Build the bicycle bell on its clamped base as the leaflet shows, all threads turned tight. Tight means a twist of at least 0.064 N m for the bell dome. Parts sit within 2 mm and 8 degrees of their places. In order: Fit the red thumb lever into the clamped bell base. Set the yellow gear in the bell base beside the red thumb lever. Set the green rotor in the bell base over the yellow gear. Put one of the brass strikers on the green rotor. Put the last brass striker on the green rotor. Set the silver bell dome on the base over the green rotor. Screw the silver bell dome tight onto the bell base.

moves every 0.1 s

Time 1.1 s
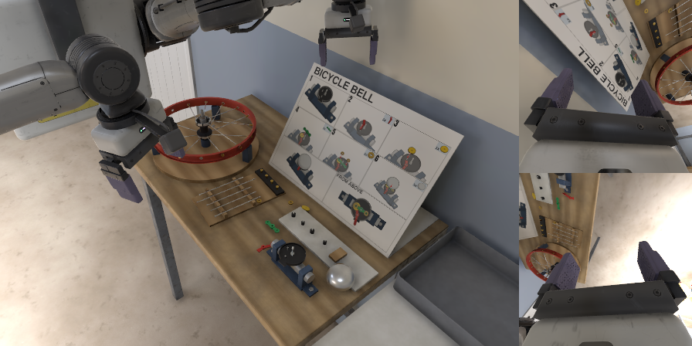C541 R453603369516599504451512414094e375565327 L544600460509599486403512520094e482547409

hold
Le498489504
Le494473511
Le492464517
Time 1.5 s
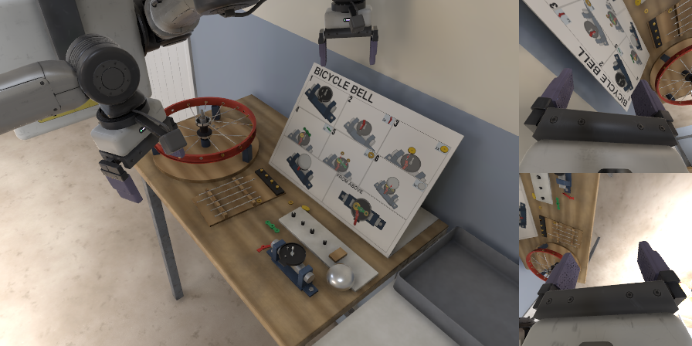C541 R453603369516599504451512414094e375565327 L544600460509598485403512520094e481542411

Le492463520
Le493464523
Le494465525
Le495467527
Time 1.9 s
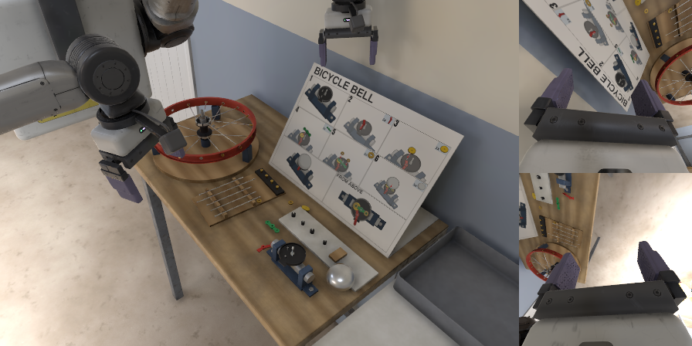C541 R453603369516599504451512414094e375565327 L544600460509599486403512520094e478526421

Le496469529
Le497472530
Le498474532
Le499476533
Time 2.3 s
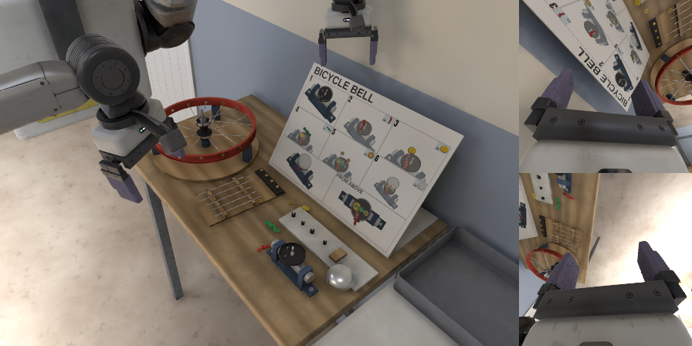C541 R453603369516599504451512414094e375565327 L544600460509599486403512520094e477514434

Le500478534
L495500498500501500500e496482528
L481500492500505500500e485486514
L468499486500510500500
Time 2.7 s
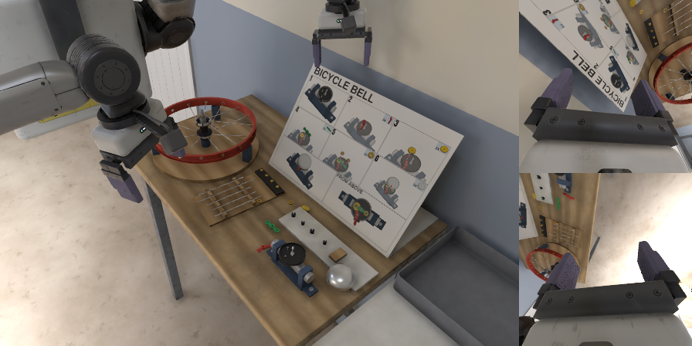C541 R453603369516599504451512414094e375565327 L538600458509599485404512525094e474506445

L459499482500514500500
L457499481500516500500
L461499483500515500500
L466499485500512501500
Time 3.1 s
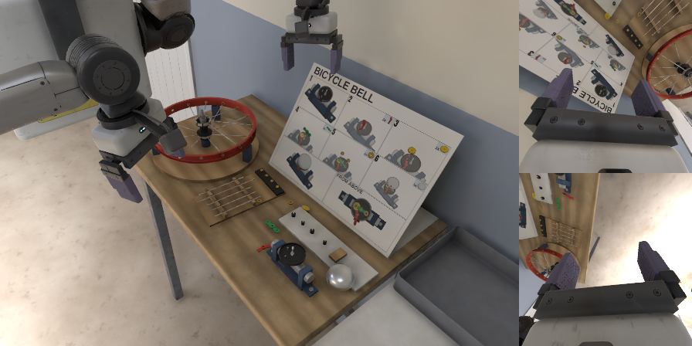C541 R453603369516599504451512414094e375565327 L523600451506599484411513543094e459501446

L472499488500509501500
L480500491500506501500
L490500496
L498500499
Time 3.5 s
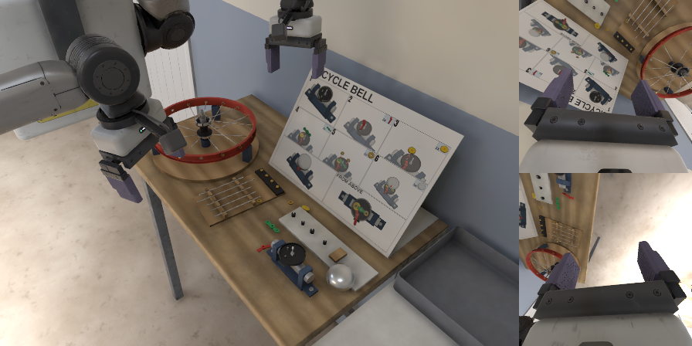C541 R453603369516599504451512414094e375565327 L513600447504599484415512552094e452500445

hold
hold
R500499500 L500499500
R500493500e500493500 L500493500e500494499
R500485500e500485500 L500485500e500485500
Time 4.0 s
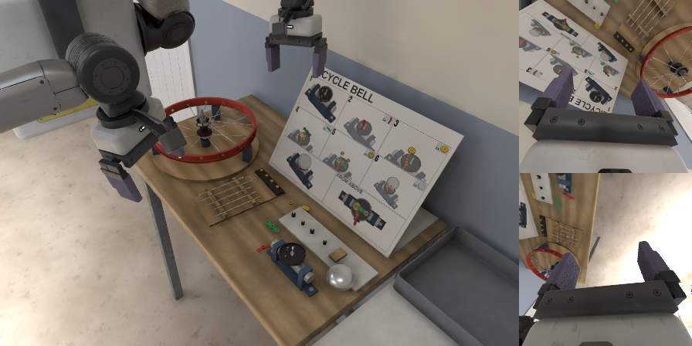C541 R453603369516599504451512414094e375564327 L514599447503599484415512552094e452499445

R500478500e500479500 L500479499e499479500
R500475500e500477500 L500475500e496478500
R500476500e500478500 L500476500e497479500
R500478500e500479500 L500478500e499480500
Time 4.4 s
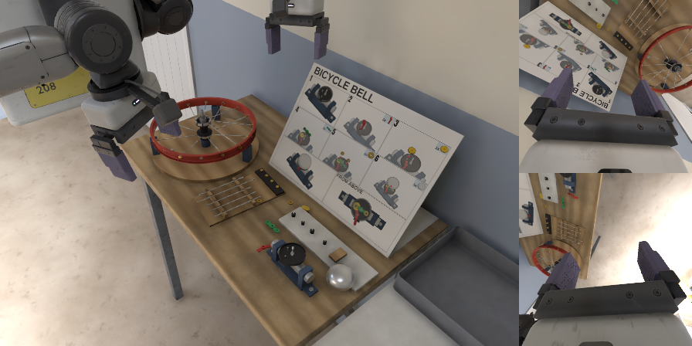C541 R453591369516599504451512414094e375555327 L514588447504599484415512551094e450489445

R500480500e500480500 L500480500e500480500
R500481500e500480500 L500481500e501480500
R500486500e500483499 L500486500e505480500
R500494500e500490499 L500493500e506487500
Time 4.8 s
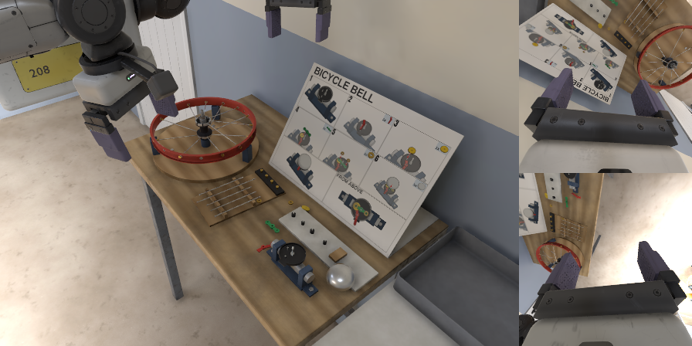C541 R453583369516599504451512414094e375546327 L514580447504599484415512552094e451481445

Le503496500
hold
hold
hold
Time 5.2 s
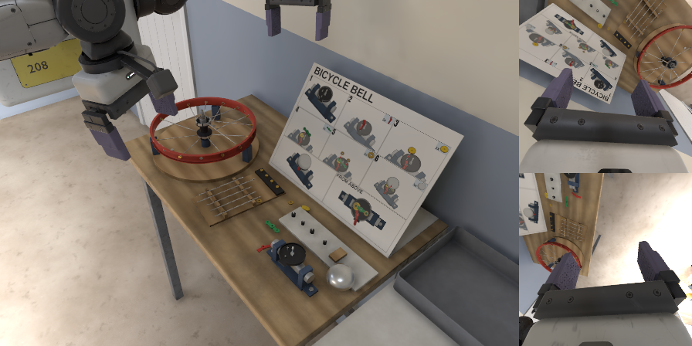C541 R453583369516599504451512414094e375545327 L514580447503599484415511552094e452480445

hold
L500500500 B503500507
B508500521
B514500538
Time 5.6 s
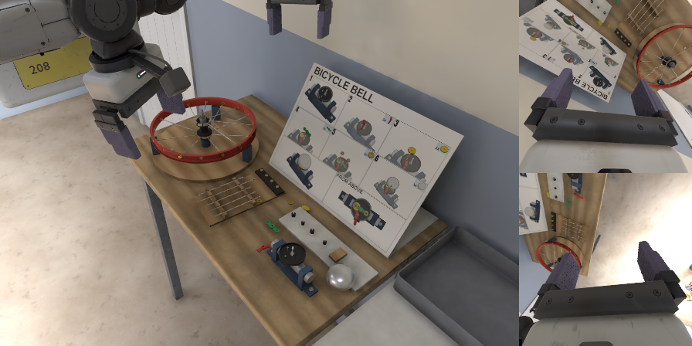C541 R458583370516599505454512412094e380545326 L515580451504599484413512548094e453480446

B519499551
B523498561
B525498567
B525497569
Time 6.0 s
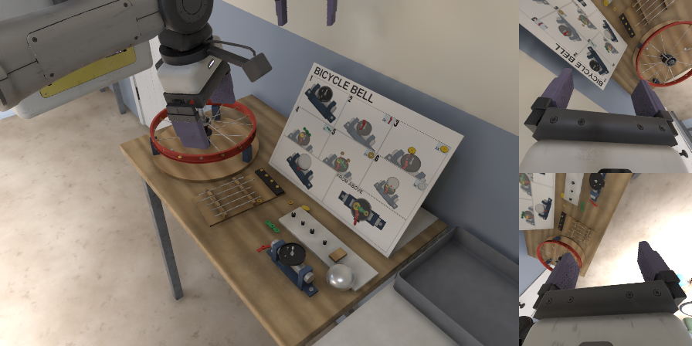C541 R480583377515599508472512405094e409545319 L520580467507599485406512531094e460480450

B524495566
B521494559
B517494548
B512496534
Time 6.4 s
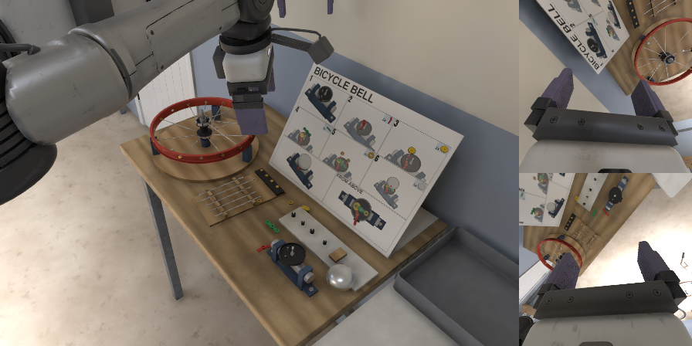C541 R496583384513599510488512401094e438545315 L521580480510599486402512514094e464480454

B506498518
hold
hold
hold
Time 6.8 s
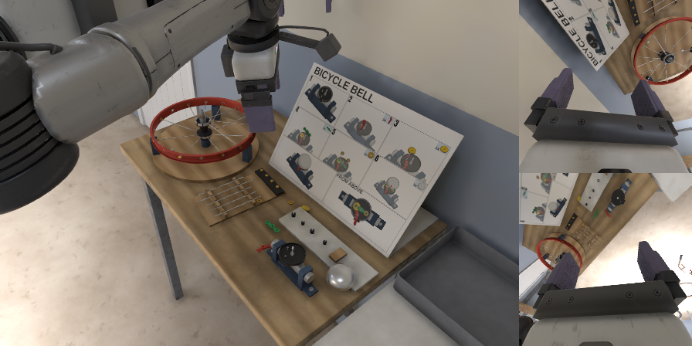C541 R497583386513599510490512401094e443545315 L520580481510599486401512513094e465480454

hold
hold
hold
R502515503498488499460
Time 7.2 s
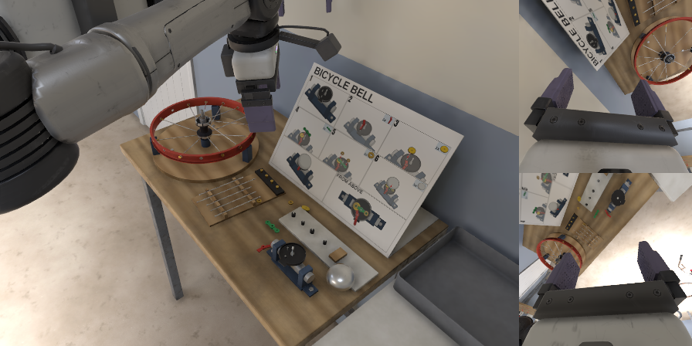C541 R497584386513599510492511401094e443545315 L520580481510599486401512513094e465480454

R504530505496474498460
R504539507494463498460
R505541507493457498500
R505541507493453498460
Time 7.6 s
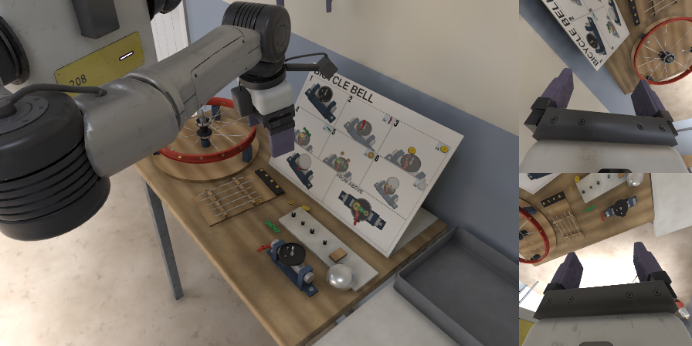C541 R499601389511599508548502412077e447555317 L520580481510599487401512513094e465480454

R505539507494452498460
R505537507494452498460e508516507
R504535507494452498460
R504534506495452498460
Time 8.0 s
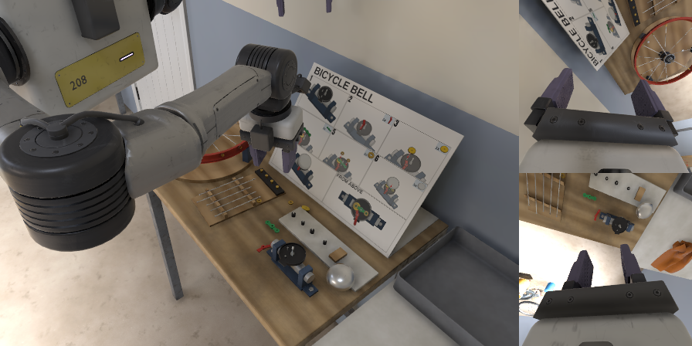C541 R501615391508599506591495459046e451563321 L520580481510599487401512513094e465480454

R504533506495451499463
R504533505495451499500
R504532506496452499500
R504533506496452499500
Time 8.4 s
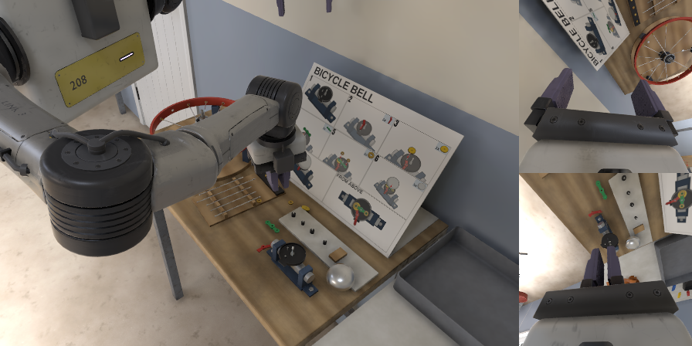C541 R503632394505600505592493539007e454570325 L520580481510599487401512513094e465480454

R504533506496451499500
R504535506497451500500e508511513
R504536506497452501500
R505537506497452501500
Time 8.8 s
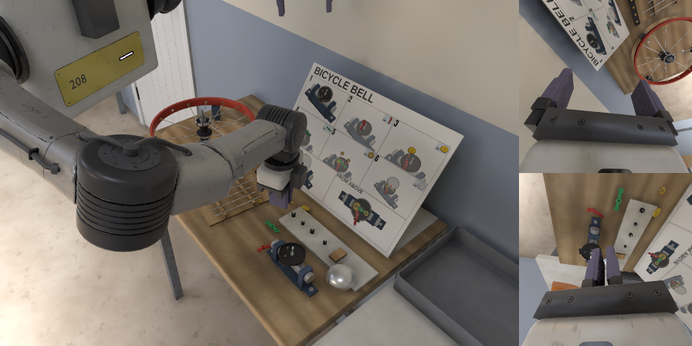C541 R505647397502600502541497591007e458576331 L521580481510599487401512513094e465480454

R505538507497452500500
R505537507498457500500
R504534506499464501500
R503529505499472501500
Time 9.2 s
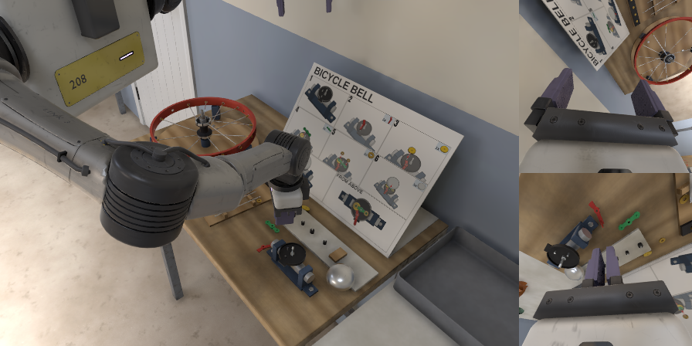C541 R507663400500600501482499598007e461584339 L520580481510599487401512513094e465480454

R503522504499480500500
R502512502499490500500
R501504500500497500500
R500500499
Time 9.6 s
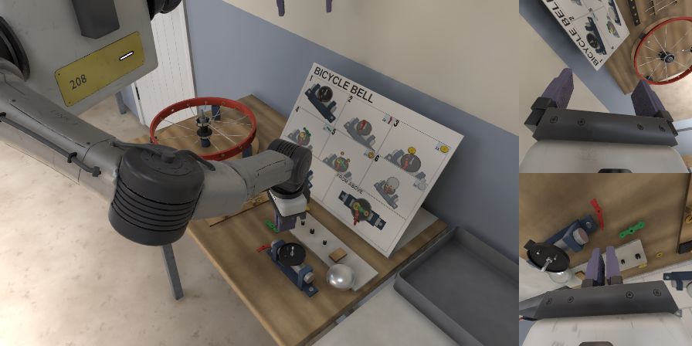C541 R508668400500600500469500595007e462587342 L521580481510599487401512513094e465480454

hold
hold
hold
R493504498
R485509495
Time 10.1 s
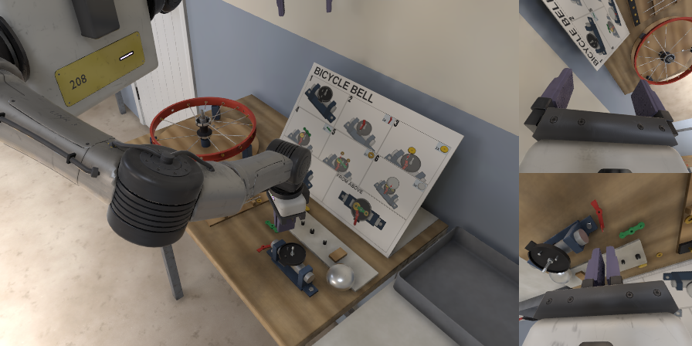C541 R507668400500600500469500595007e462587341 L521580481510599486401512513094e465480454

R481514493
R482516493
R488516496
R495516498
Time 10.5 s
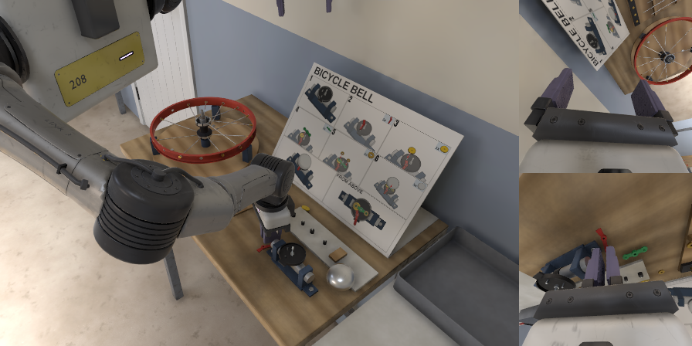C541 R500674398500600500469500595007e459591338 L520580481510599486401512513094e465480454

R498514500
R500509500500500500497
R500504500
hold
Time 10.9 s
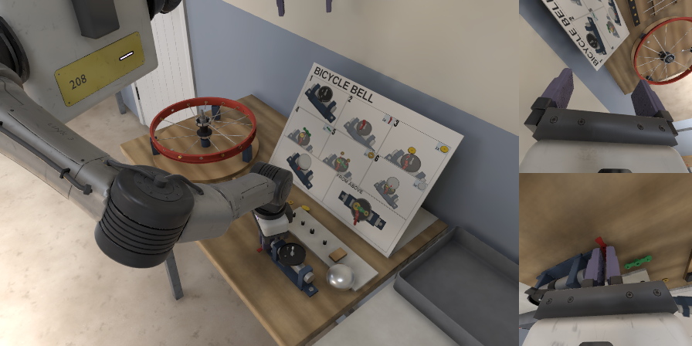C541 R499679397500600500469500595007e458593339 L520580481510599486401512513094e465480454

hold
R500498500500500500497
R500489500
R501479500500502500500
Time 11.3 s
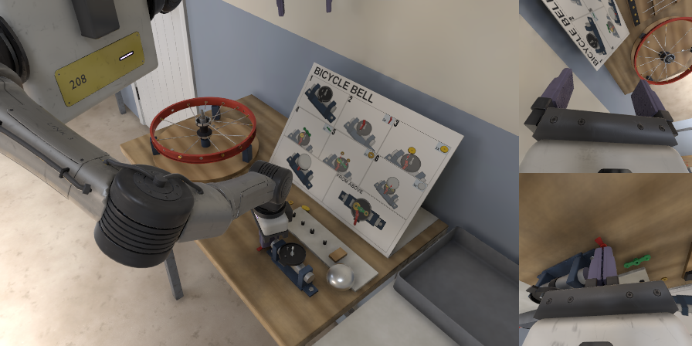C541 R499677398500600500469500595001e458592338 L520580481510599487401512513094e465480454

R501474498500509500500
R501474497500517500500
R501479496500525500500
R501485496500530500500
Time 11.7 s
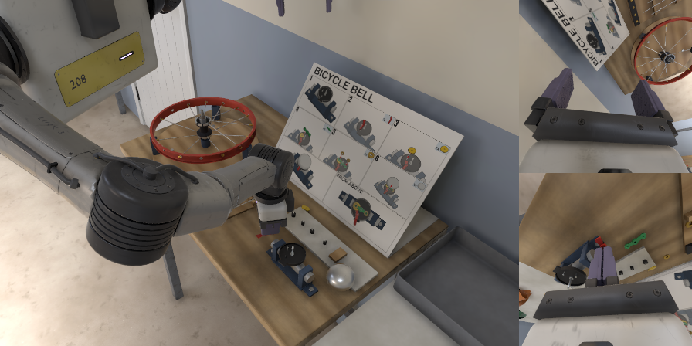C541 R499667396500600500493500600001e458587334 L520580481510599486401512513094e465480454

R501489495500532500500
R501490494500532500500
R502491493500532500500
R502492492500532500500
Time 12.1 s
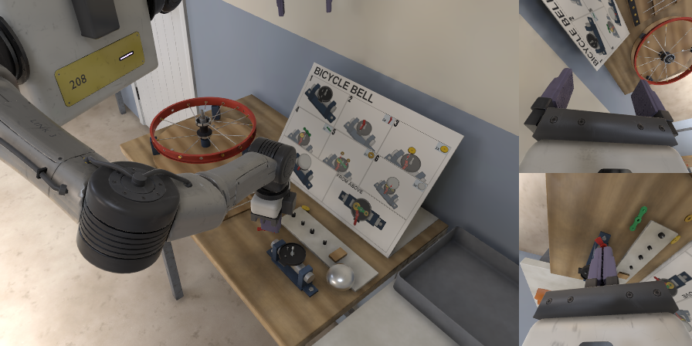C541 R500662394500600500535500594001e456586331 L520580481510599486401512513094e465480454

R502494492500532500500
R502495491500532500500
R503497490500532500500
R503497490500532500500
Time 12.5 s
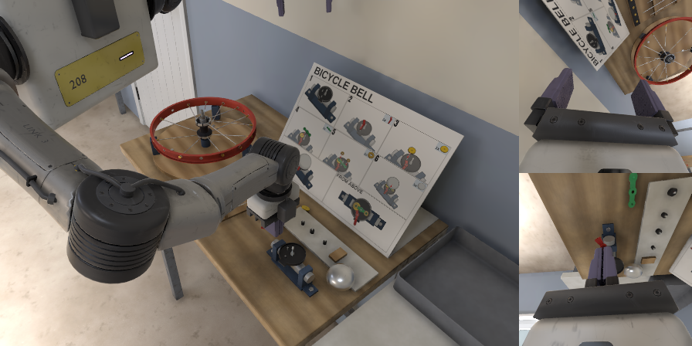C541 R501660390500600500579500562001e453587329 L520580481510599486401512513094e465480454

R502498490500532500500e496501495
R502499490500532500500e496500495
R503500489500532500500
R503500489500532500500
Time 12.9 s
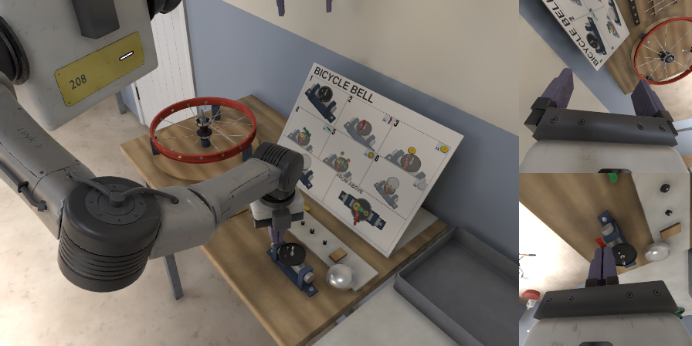C541 R502659385500600500598500517001e451588326 L521580481510599486401512513094e465480454

R503501489500532500500
R503501489500532500500
R503501488500532500500
R503501487500531499500
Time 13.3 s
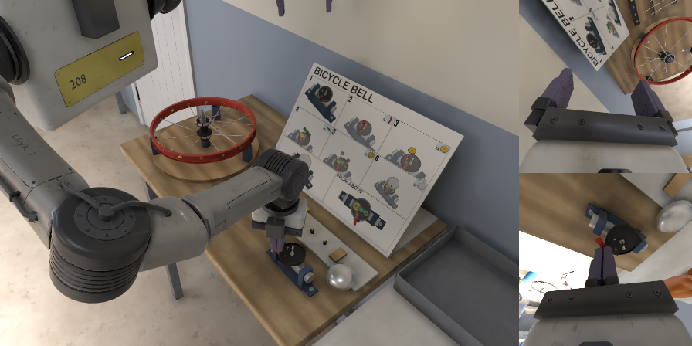C541 R503659380500600500595500469001e449590324 L520580481510599486401512513094e465480454

R503504487500528499500
R503507488500524500500
R503506493500514500500
R501503498
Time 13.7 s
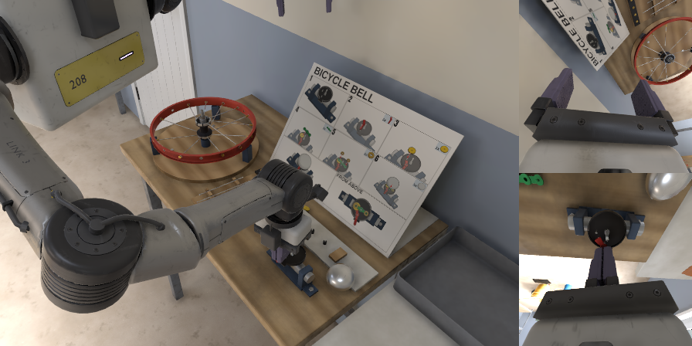C541 R505662375500600500579500439001e446593323 L520580481510599486401512513094e465480454

R500502500
hold
hold
R500500500
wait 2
R500501500
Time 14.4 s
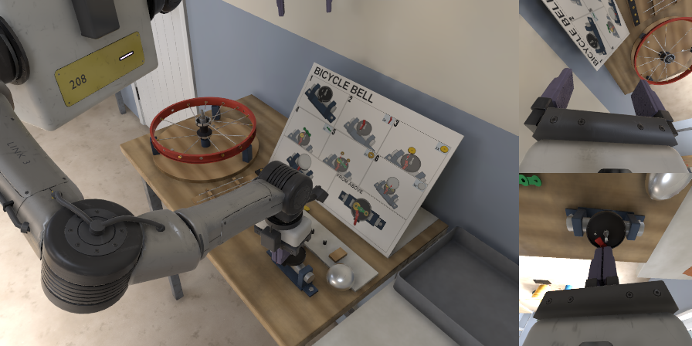C541 R505662375500600500579500439001e446593323 L520580481510599486401512513094e465480454

R500502500
R500503500
R500503500
R500503500
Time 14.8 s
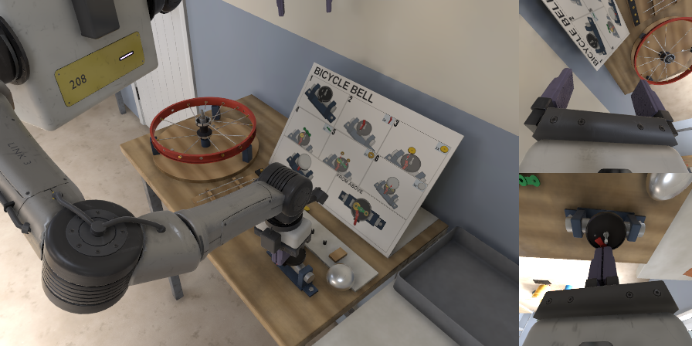C541 R505663375500600500579500439001e446594323 L520580481510599486401512513094e465480454

R500503500
R500503500
R500503500
hold
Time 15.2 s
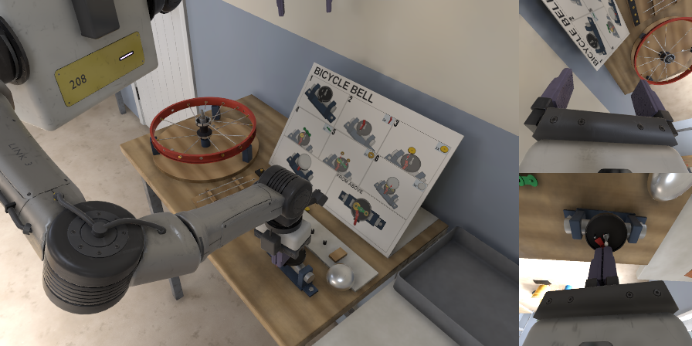C541 R505665375500600500579500439001e446595323 L520580481510599486401512513094e465480454

hold
hold
R500500500500500500510
R500500500500500500508
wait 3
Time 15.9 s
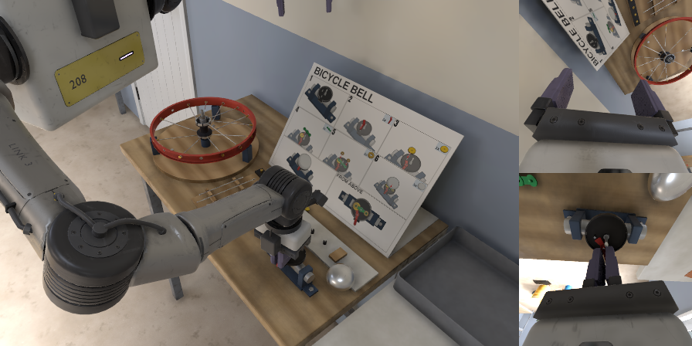C541 R505665375500600500579500439008e446595323 L520580481510599486401512513094e465480454

hold
R500495501500500500519
R501486502
R505479511501501499500
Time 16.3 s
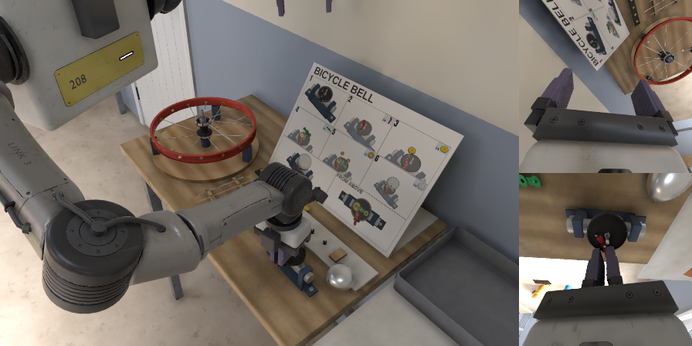C541 R505662376500600500579500439008e446593323 L520580481510599486401512513094e465480454

R511479526503503498500
R515485541504504496500
R518492548504505495500
R519498550505506495500
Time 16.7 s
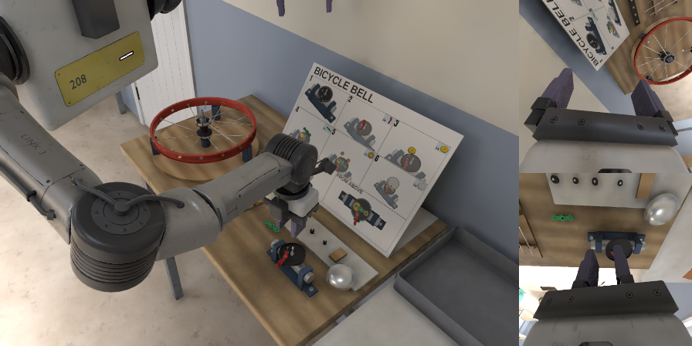C541 R511655391506600504576499435027e453593331 L520580481510599487401512513094e465480454

R520499551506506494500
R519500550506506494500
R519501550505506494500
R518507548505505495500
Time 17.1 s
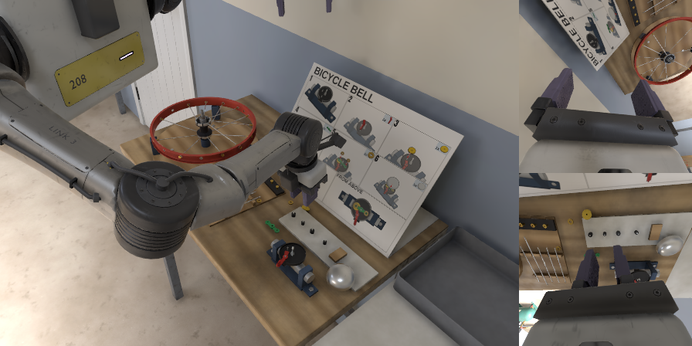C541 R518655411513598511570499428027e461597346 L520580481510599487401512513094e465480454

R517516543505505496500
R513525532504504496500
R507532519503502497500
R503532508
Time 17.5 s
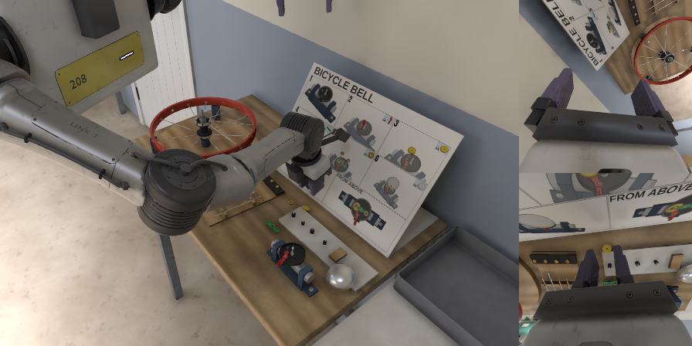C541 R525665428520596517565500424027e463604360 L520580481510599487401512513094e465480454

R501528501
R500518500
hold
R500501499
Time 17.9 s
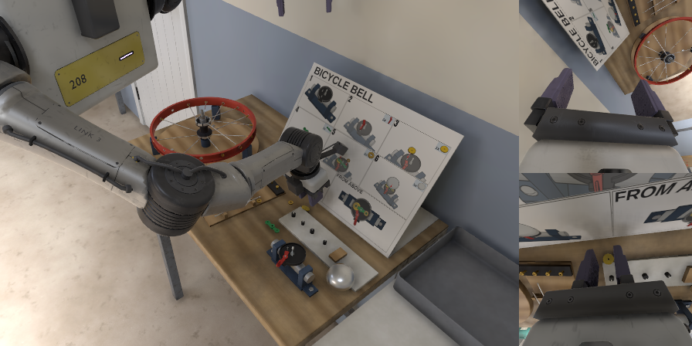C541 R525673429521596517565500424027e462608363 L520580481510599487401512513094e465480454

hold
hold
R500507499501501501500
R500513498502501502500
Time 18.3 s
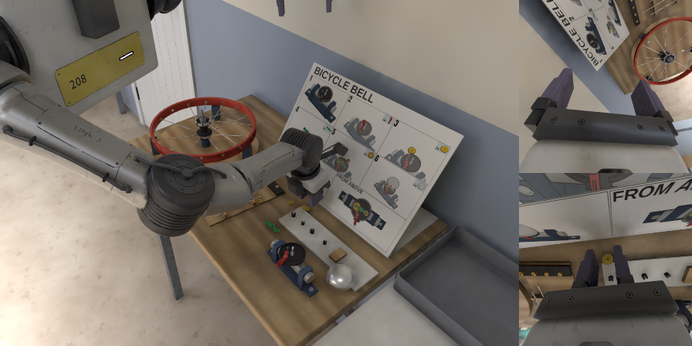C541 R526674428520596517564500423027e461608363 L521580481510599486401512513094e465480454

R499513499
R499509500501500500497
R500505500
hold
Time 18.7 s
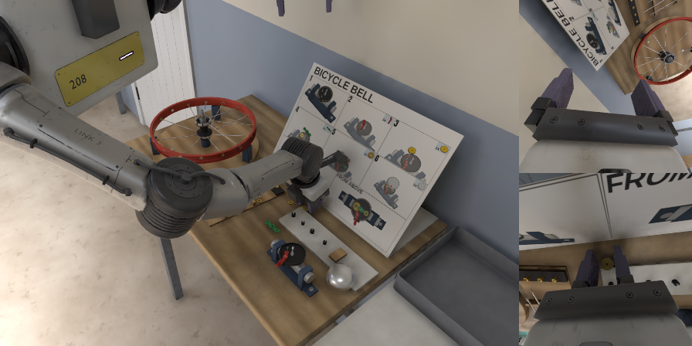C541 R525679428519596519564502423027e460611364 L520580481510599486401512513094e465480454

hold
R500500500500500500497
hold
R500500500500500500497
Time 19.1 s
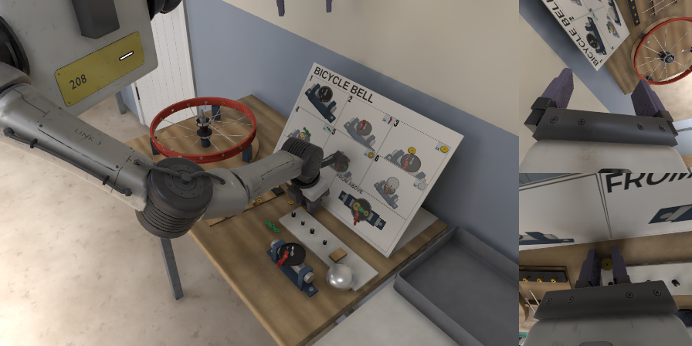C541 R525679428519596519564502423020e460611364 L520580481510599486401512513094e465480454

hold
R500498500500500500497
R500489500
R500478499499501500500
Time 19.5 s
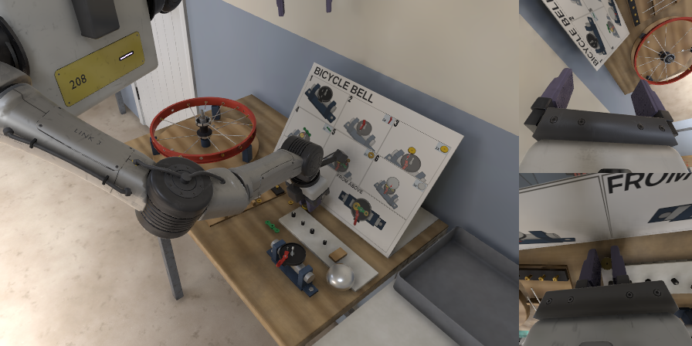C541 R525677428519596519564502423019e461610364 L520580481510599487401512513094e465480454

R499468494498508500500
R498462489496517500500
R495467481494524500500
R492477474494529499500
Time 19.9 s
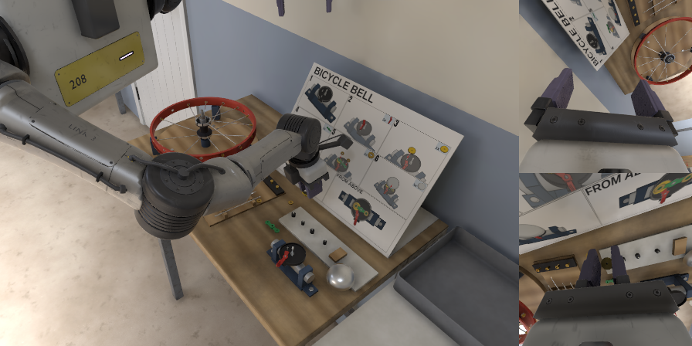C541 R524662423523597509545497411020e462603357 L521580481510599486401512513094e465480454

R490487471494532497500
R490493469494532495500
R491497470494531493500
R491499470495531492500
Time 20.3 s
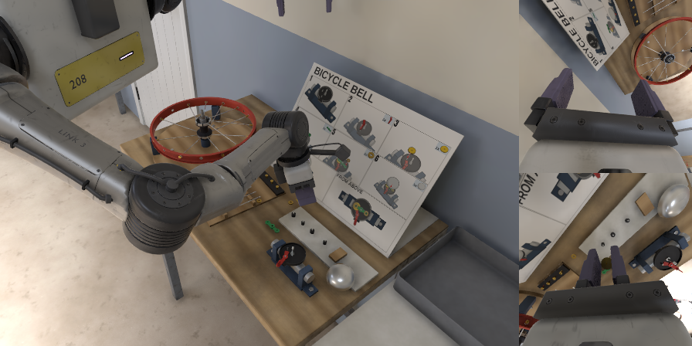C541 R520658412528595490505489401019e460603350 L520580481510599486401512513094e465480454

R491500471496531490500
R491500470496530488500
R490499470496529487500e491504487
R490499468496529486500e496493486
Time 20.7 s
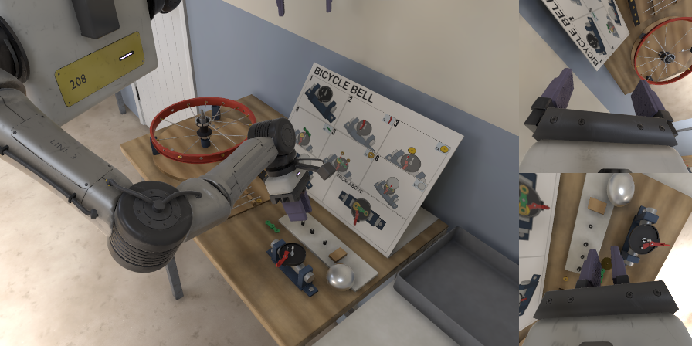C541 R515658397535588467453486413019e455606344 L520580481510599486401512513094e465480454

R490500467497527485500e500483484
R490501467498524485500e501479484
R490503473499518488500e501483488
R493506480499512491500e500489492
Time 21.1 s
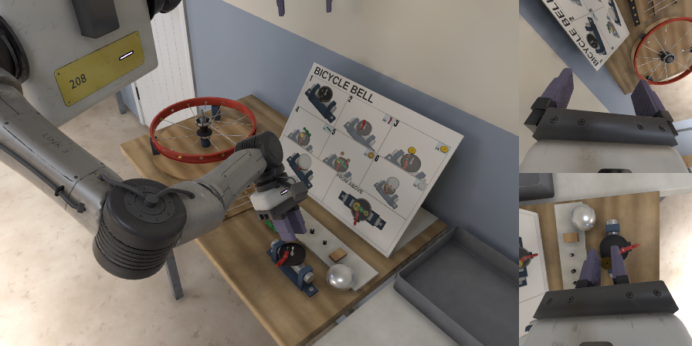C541 R511658383538578451424497435019e455598338 L520580481510599486401512513094e465479454

R496506490499506495500e500495496
R499503497500502499500
R500502500
hold
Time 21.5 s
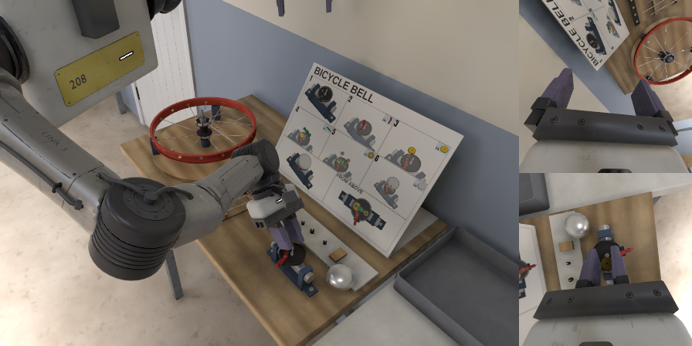C541 R510660381539577449420500440019e455597337 L520580481510599486401512513094e465480454

hold
hold
R500501501
R499502501
R499503501
